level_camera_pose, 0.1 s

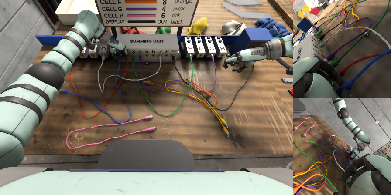R 320 385 322, -29 96 4, -94 -30 14, 14, tips 14 21 91, 14 58 92, 5 36 62. L -133 485 477, 1 100 -7, -100 1 -1, 2, tips 16 -27 90, 16 -47 92, 6 -38 53. Base. Head 0 57. Camera 528, 0 89 46, 100 0 0
R580596331471596504406470514014t500500500i500500500m500500500 L467621369501600493400501499002t500500500i500500500m500500500 B500500500 E500500

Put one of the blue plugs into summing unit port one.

Rm500500499 L467621369500600492400500498000t502480488i504518486m500500501
